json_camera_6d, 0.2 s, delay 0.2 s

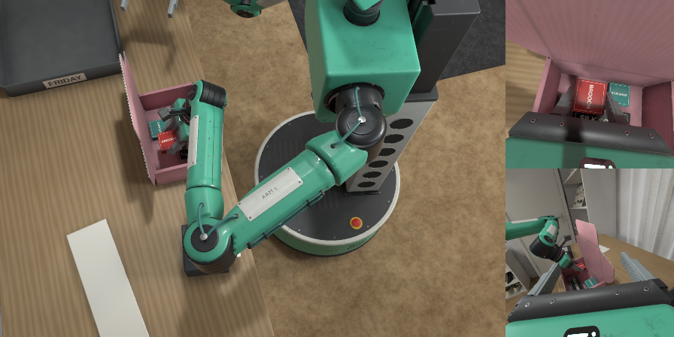R -267 -405 1277, -16 95 -27, -99 -16 5, 110. L -224 -76 1359, -56 45 70, -26 -89 37, 54. Base. Camera 1310, 0 -38 -92
{"right": {"position": [-0.267, -0.405, 1.277], "rotation": [-0.003, -0.270, -0.963, -0.986, -0.157, 0.048], "gripper": 0.110}, "left": {"position": [-0.224, -0.076, 1.359], "rotation": [-0.789, -0.025, -0.614, -0.260, -0.891, 0.371], "gripper": 0.054}, "base": [0.000, 0.000, 0.000]}

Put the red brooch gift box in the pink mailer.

{"right": {"position": [-0.266, -0.405, 1.276], "rotation": [-0.002, -0.270, -0.963, -0.986, -0.157, 0.046], "gripper": 0.110}, "left": {"position": [-0.243, -0.055, 1.399], "rotation": [-0.787, -0.026, -0.616, -0.259, -0.893, 0.368], "gripper": 0.044}, "base": [0.000, 0.000, 0.000]}
